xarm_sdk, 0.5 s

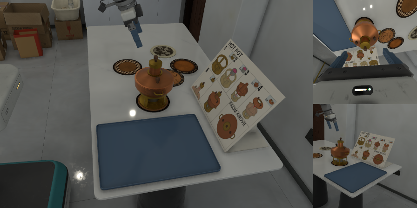R 666 114 324, 36 -4 -93, 9 100 -1, 110. Camera 578 -790 771, 14 74 -65, 99 -14 6
arm.set_servo_cartesian([665.6, 114.1, 324.1, -179.7, 21.1, 174.9])
arm.set_gripper_position(850)

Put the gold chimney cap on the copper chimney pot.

finish()
